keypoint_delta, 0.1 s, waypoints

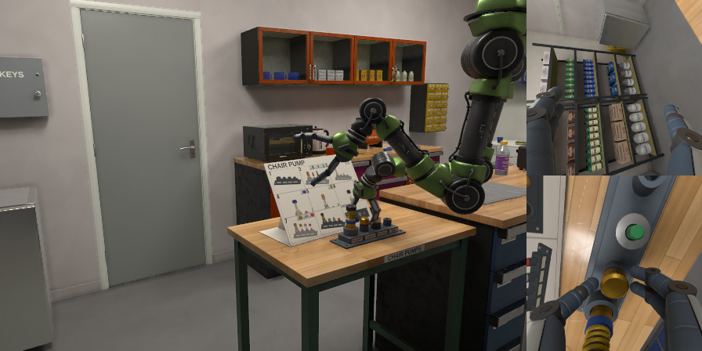R 387 458 1437, 2 100 -1, 80 -2 -60, 40, tips 0 -29 146, 12 28 147, -12 28 147. L 128 170 1139, -92 34 19, 33 94 -6, 126, tips 0 75 145, 12 -74 147, -12 -74 147. Base. Camera 537, 0 19 98, 100 2 0

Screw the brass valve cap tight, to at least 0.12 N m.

R501499501500499479491502525t500508499i500493500m500493499 L499499500502502500500503501 B500500500
